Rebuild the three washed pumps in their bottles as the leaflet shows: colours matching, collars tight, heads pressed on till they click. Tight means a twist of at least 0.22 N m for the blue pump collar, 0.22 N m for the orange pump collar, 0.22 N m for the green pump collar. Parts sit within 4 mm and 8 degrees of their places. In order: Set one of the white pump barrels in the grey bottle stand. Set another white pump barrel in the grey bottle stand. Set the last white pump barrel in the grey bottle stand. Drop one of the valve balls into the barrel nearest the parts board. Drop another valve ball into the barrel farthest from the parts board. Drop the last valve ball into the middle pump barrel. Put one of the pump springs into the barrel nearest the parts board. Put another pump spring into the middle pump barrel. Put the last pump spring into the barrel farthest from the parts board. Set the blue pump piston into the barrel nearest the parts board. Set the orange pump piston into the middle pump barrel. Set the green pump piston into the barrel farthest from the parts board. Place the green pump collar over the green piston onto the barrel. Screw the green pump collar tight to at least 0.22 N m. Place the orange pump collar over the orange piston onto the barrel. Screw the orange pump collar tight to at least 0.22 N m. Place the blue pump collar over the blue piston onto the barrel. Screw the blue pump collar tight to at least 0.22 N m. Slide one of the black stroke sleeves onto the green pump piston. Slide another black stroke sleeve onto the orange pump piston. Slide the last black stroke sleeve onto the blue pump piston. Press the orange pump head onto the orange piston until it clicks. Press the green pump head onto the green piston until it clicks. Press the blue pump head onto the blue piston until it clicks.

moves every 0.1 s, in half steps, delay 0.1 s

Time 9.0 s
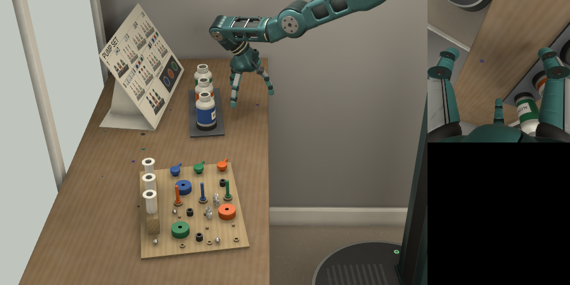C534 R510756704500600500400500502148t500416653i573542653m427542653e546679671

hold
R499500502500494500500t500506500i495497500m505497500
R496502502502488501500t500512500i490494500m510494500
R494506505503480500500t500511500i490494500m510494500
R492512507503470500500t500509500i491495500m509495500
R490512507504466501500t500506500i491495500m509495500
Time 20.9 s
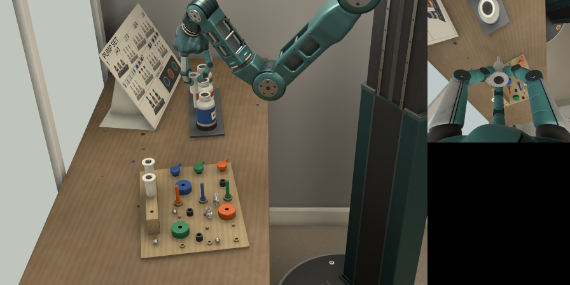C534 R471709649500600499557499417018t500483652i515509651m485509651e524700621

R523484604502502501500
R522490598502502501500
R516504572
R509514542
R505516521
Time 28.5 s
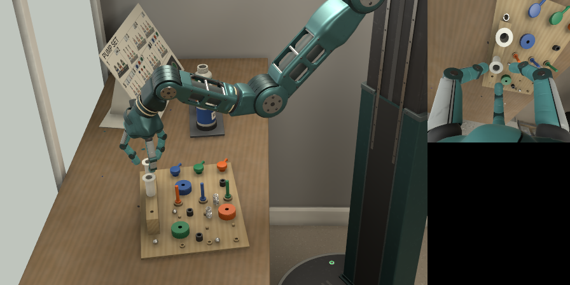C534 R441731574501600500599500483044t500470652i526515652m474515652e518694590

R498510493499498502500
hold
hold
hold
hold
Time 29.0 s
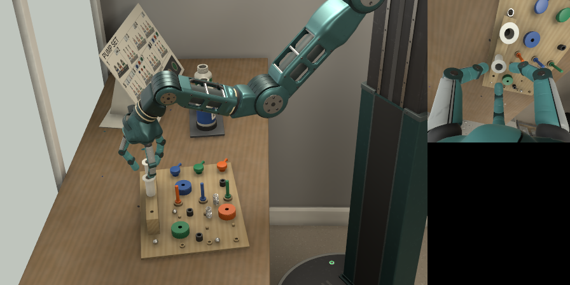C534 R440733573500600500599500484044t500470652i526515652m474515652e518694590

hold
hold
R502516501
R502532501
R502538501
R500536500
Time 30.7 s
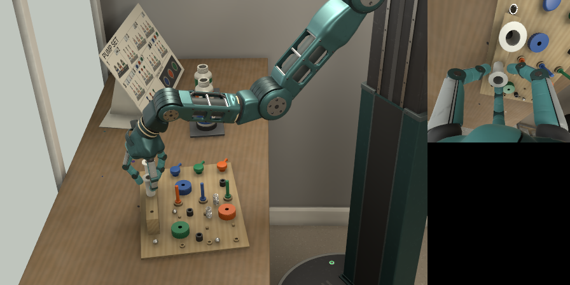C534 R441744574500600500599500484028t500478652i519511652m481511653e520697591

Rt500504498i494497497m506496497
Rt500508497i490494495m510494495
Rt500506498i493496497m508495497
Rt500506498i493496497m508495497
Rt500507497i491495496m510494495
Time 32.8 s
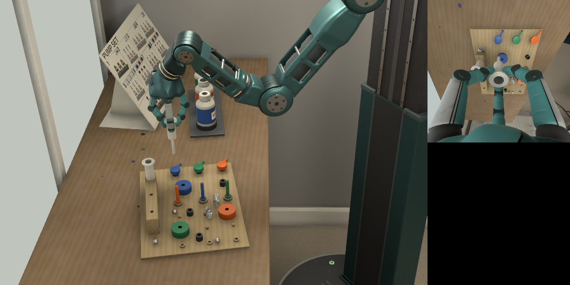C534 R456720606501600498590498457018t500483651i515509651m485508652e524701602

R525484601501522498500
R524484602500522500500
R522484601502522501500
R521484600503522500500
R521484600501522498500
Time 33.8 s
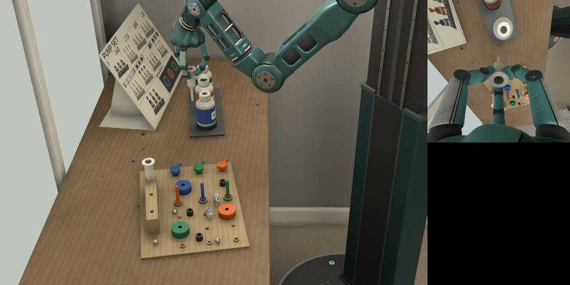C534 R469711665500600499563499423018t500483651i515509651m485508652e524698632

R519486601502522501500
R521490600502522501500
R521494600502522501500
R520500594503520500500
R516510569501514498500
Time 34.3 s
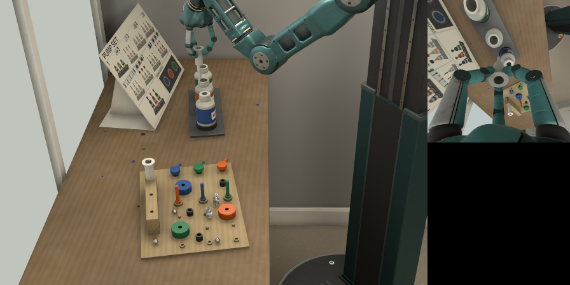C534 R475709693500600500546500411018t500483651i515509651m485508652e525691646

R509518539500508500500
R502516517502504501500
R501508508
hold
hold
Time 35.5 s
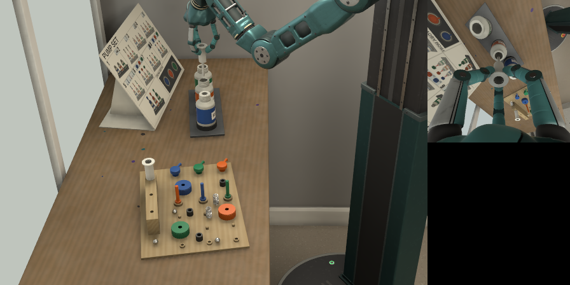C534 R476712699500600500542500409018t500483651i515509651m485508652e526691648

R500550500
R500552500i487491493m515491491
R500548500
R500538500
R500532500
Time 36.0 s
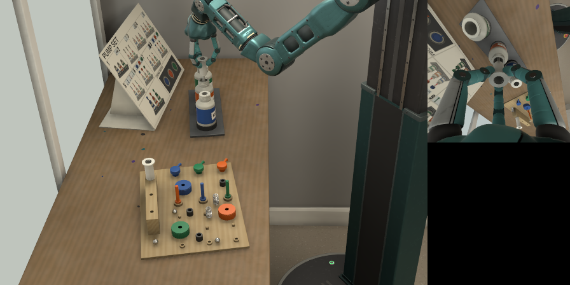C534 R476725699500600500542500409017t500483651i515509651m486508651e530696645

R501526498
R500514500
hold
R500500500
Ri487491493m515491491
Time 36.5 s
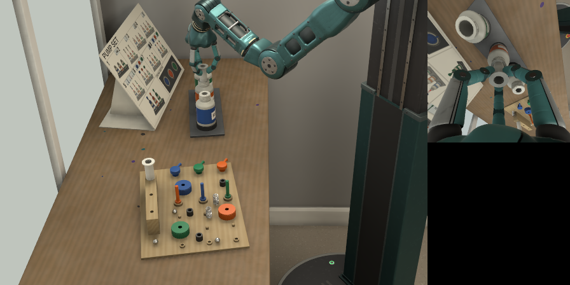C534 R476730699500600500542500409017t500483651i515509651m486508651e531697644

R501502498i487491493m515491491
R500514500i487491493m515491491
R500526500i487491492m515491491
R500526500i487491492m515491491
R500518500i487491492m515491491
R500514500i487491493m515491491
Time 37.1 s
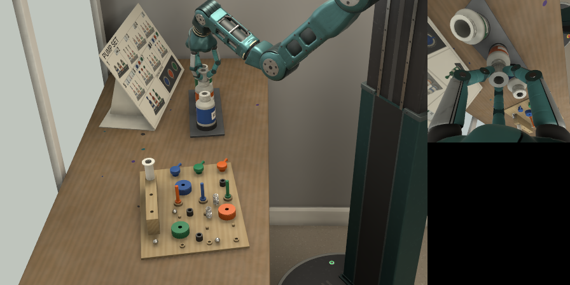C534 R476734699500600500542500409017t500483651i515509651m486508651e532698643

R500510500i487491493m515491491
R501506498i487491493m515491491
R501504498i487491493m515491491
Ri487491493m515491491
Ri487491493m515491491
Rt500508496i490493495m511493494
Rt500503499i497498498m504497498
Rt500499500i501500500m499500500
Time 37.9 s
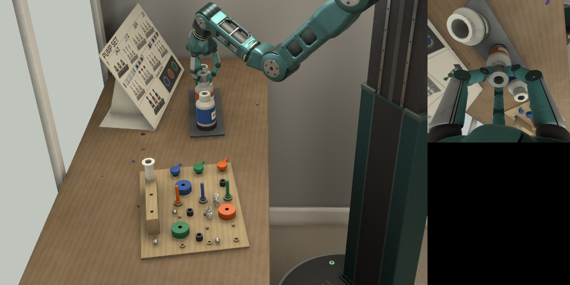C534 R476736699500600500542500409017t500483651i515509651m486508651e532699643

Rt500499500i501501500m499501500
Rt500498500i501501500m498501500
Rt500498499i502501500m498501500
Rt500498499i503502500m497502500
Rt500499500
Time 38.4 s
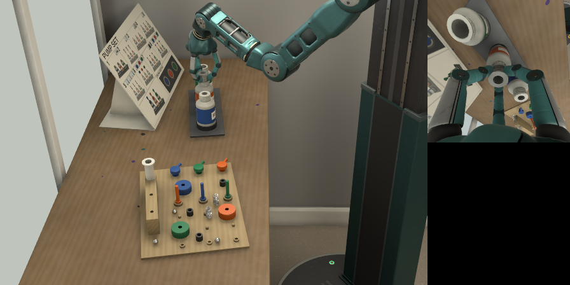C534 R476736699500600500542500409022t500479651i516509651m484509651e532699643

Rt500498500i505503501m495503501
R501508498t500492501i511506502m489506502
R500510500
Rt500493501i505503501m494503501
hold
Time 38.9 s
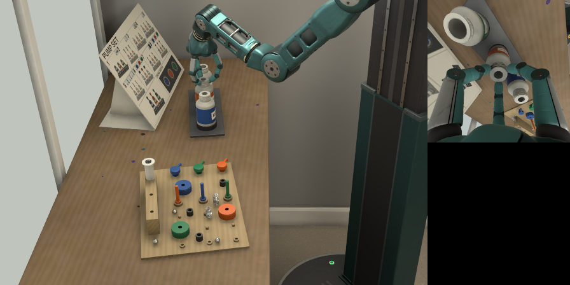C534 R476738699500600500542500409042t500472652i526515652m474515652e532699643

R500500500t500499500
hold
hold
R498474493
R493452482500496500500t500499500
R483456450500488500500
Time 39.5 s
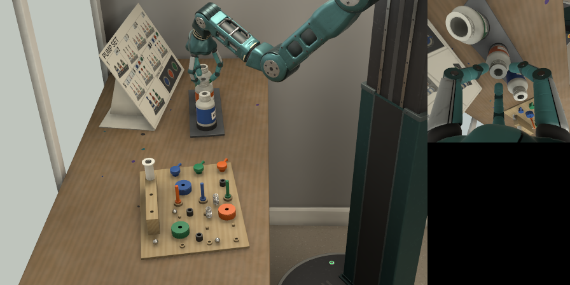C534 R475733697500600500544500410044t500470652i526515652m473515652e531698642

R472472414500480500500
R466486398500476500500
R463492395500474500500
R465496397498474499500
R465498397498476499500
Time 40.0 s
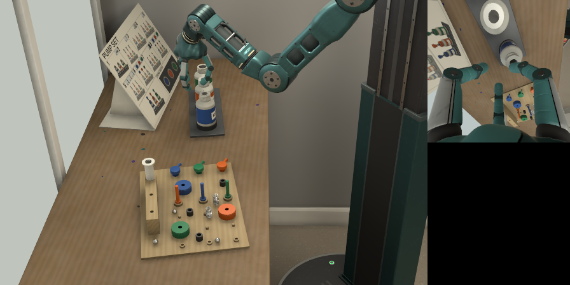C534 R466728670500600501562501422045t500469652i526515652m473515652e529702631

R465500399498476499500
R465498399498474499500
R465498397499474502500
R463498395499476502500
R463498395500476500500
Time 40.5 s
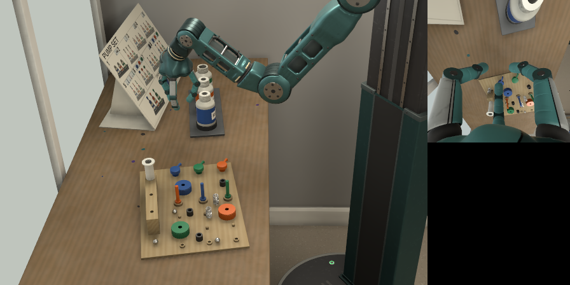C534 R456728642500600500579500439045t500469652i526515652m473515652e527703619

R465498397500474500500
R466500398497474500500
R465500399497476500500
R463498398500476500500
R465498397500474500500
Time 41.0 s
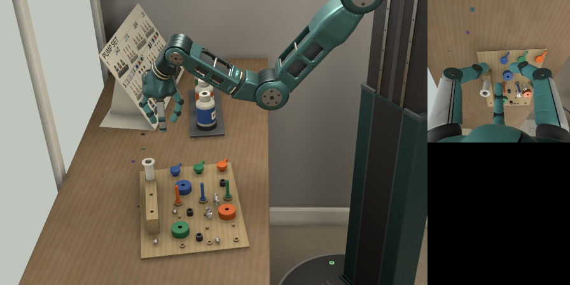C534 R447728614500600501591500459045t500469652i526515652m473515652e521700607

R465504397499474502500
R467510403499478502500
R477518433499484502500
R487524463499490502500
R493518482
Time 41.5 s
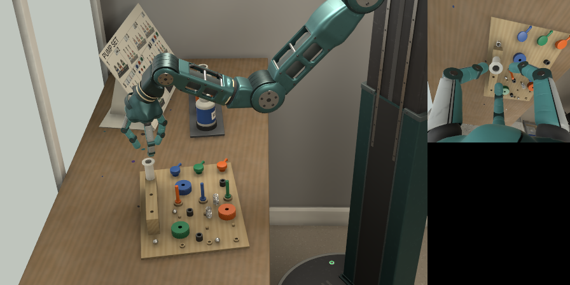C534 R440731593500600501597500476045t500469652i526515652m473515652e518696599

R496510492498498499500
hold
hold
hold
hold
hold
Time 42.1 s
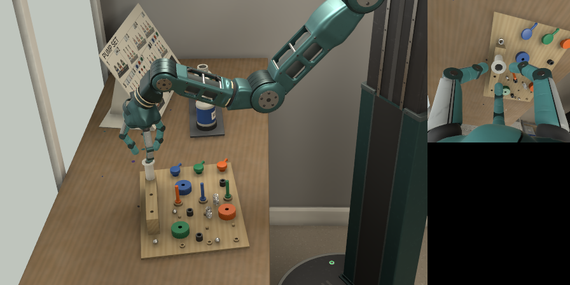C534 R439733591500600500597500477045t500469652i526515652m473515652e518696598

R501516498
R501532498
R501538498
R500534500
R502528501
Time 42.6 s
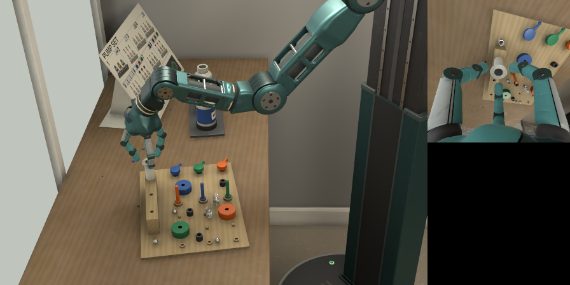C534 R439739591501600500597499477045t500469652i526515652m473515652e519697598

R502522501
R500516500
R498510499500500503500
R500506500
R500502500500500500500
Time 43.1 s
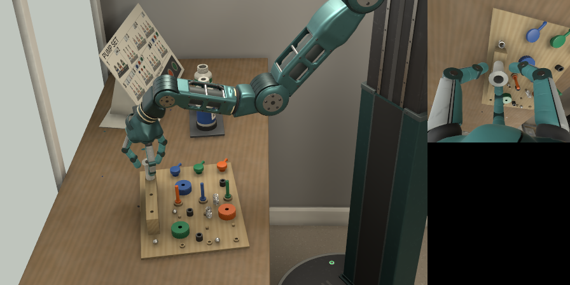C534 R439744591500600500597500477045t500469652i526515652m473515652e520698598

hold
Rt500505500i495497500m505497500
Rt500511500i490494500m510494500
Rt500512500i489494500m511494500
Rt500512500i490494500m510494500
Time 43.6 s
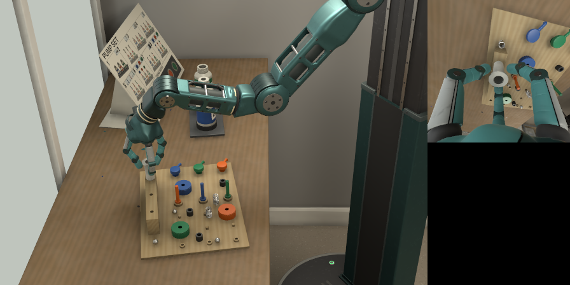C534 R439744591500600500597500477027t500478652i519511653m481511653e520698598

Rt500503499i495497498m505497498
Rt500507497i490494495m510494495
Rt500511494i485491491m515491491
Rt500512494i485491491m515491491
hold
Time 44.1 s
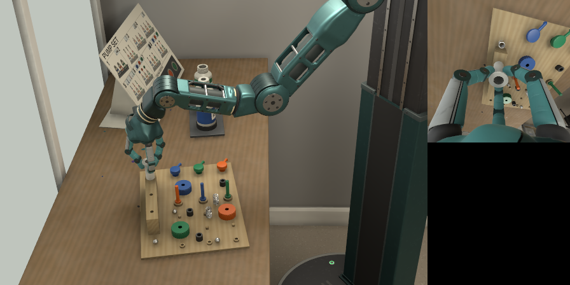C534 R439744591500600500597500477018t500483652i515508652m485509652e520698598

hold
R501474498
R502446501
R502426507500502500500
R506420519500504500500
R515434551500510500500
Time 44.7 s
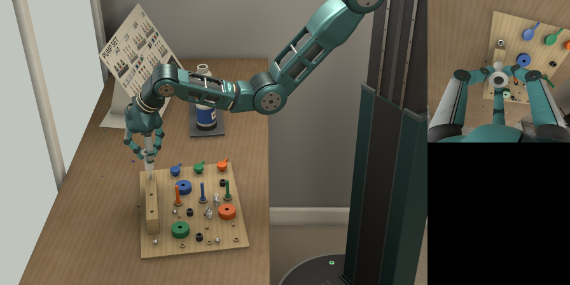C534 R439732592499600500597500476017t500483651i515508652m485508652e518696599

R522454584501518498500
R527472602501522498500
R528482603498522499500
R528484603498522499500
R528484603501522498500
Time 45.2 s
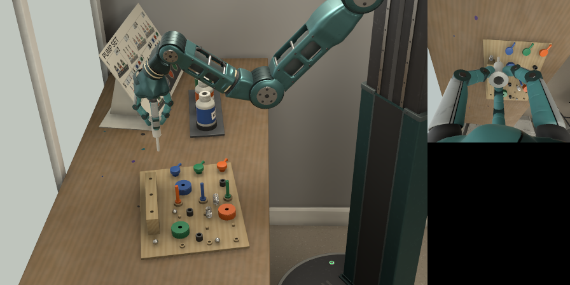C534 R446722616500600499591500460017t500483651i515508652m485508652e519698610

R528484603503522500500
R528486603500522500500
R528486603500522500500
R528484603501522498500
R528484603501522498500
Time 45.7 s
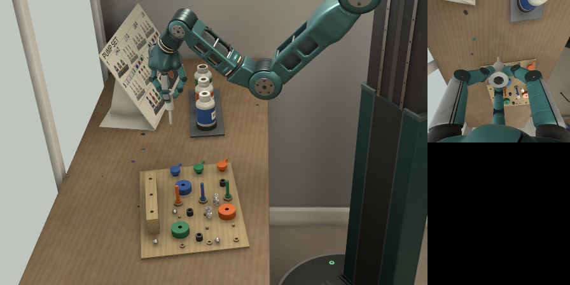C534 R454718645500600500581500441017t500483651i515508652m485508652e521698623

R528486603500522500500
R528486603502522501500
R528484603503522500500
R528484603501522498500
R528486603500522500500
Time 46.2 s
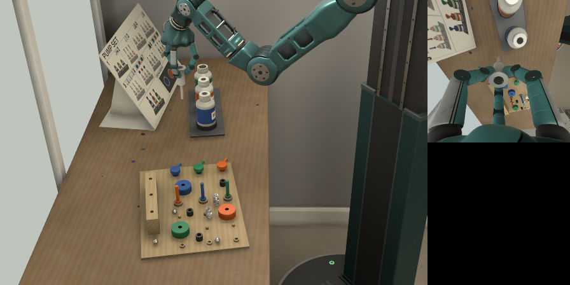C534 R461714670500600500568500427017t500483651i515508652m485508652e521695634

R527486605500522500500
R528486603502522501500
R530486604502522501500
R529486601501522498500
R528490600501522498500
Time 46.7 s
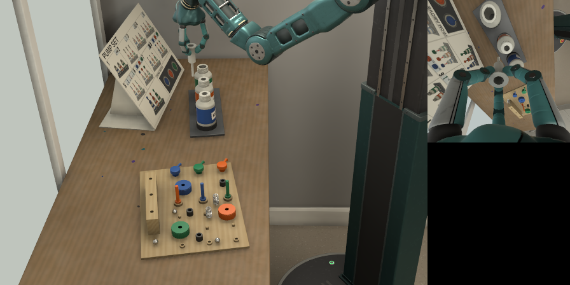C534 R469710702500600499549500413017t500483651i515508652m485508652e522684653

R526496596502522501500
R519508571502516501500
R512518541502508501500
R506516519502504501500
R501508508
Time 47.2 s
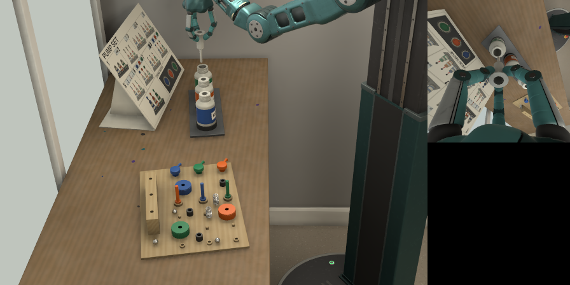C534 R475712722500600499536499407017t500483651i515508652m485508652e524677661

R500502503
hold
hold
hold
hold
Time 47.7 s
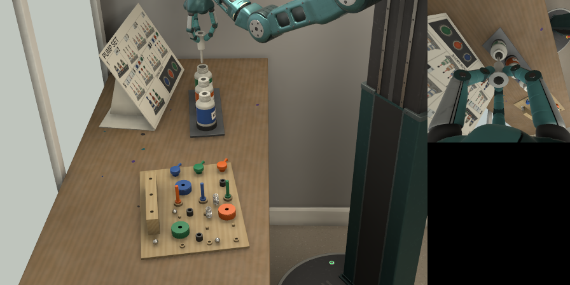C534 R475712723499600500536500407017t500483651i515508652m485508652e524677661

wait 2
R500516500
R502536501i486490492m514491492
R503550500i486490492
R501552498i486490492
R500546500i486490492
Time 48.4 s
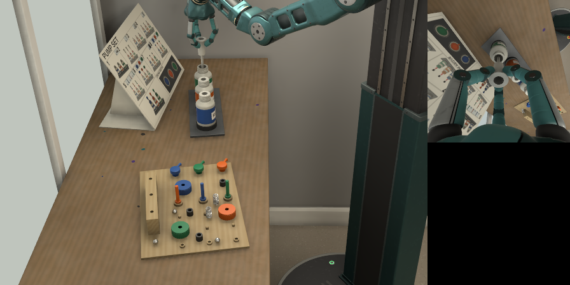C534 R475721722500600500536500407017t500483651i515508652m485508652e526681660

R500538500i486490492
R500532500i486490492m513491493
R500526500i486490492m513491493
R501514498i486490492m514491493
R501504498i486490492m514491492
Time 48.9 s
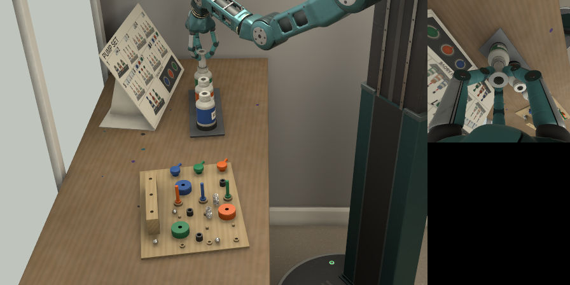C534 R475729723500600500536500407017t500483651i515508652m485509652e527682659

R500500500i486490492m514490492
Ri486490492m514490492
R500502500i486490492m514490492
R500512500i486490492m514490492
R500524500i486490492m514490492
R498526499i486490492m514490492
